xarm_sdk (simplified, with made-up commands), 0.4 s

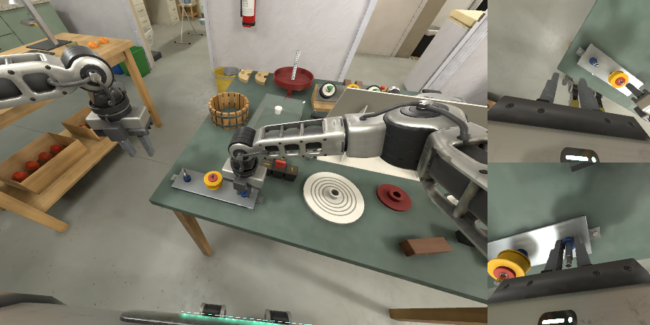R 402 27 27, 0 0 -100, -25 -97 0, 22. L 419 301 171, 0 0 -100, 13 -99 0, 38. Base. Camera 116 6 516, 64 5 -77, 8 -100 0
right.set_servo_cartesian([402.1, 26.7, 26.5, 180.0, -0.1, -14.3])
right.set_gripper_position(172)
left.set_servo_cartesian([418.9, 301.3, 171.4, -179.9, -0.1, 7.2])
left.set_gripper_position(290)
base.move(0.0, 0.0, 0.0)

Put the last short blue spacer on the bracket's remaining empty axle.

right.set_servo_cartesian([402.1, 26.7, 26.2, 180.0, -0.1, -14.4])
right.set_gripper_position(296)
left.set_servo_cartesian([419.0, 301.4, 171.2, -179.9, -0.1, 7.2])
